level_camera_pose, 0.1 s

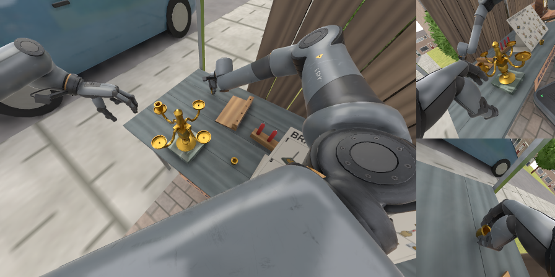R 30 554 670, 0 100 0, -23 0 97, 20, tips 17 27 124, 25 64 124, 6 63 125, -13 41 57. L -314 395 346, 27 95 -16, -90 20 -38, 67, tips 17 -5 124, 27 -88 125, 6 -88 125, -13 -41 67. Base. Head -23 59. Camera 600, 0 86 51, 100 0 0
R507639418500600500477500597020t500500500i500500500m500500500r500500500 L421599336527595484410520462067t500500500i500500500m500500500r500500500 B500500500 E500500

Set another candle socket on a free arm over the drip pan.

R507639417500600500478500597006t501511498i500497499m500493498r500501499
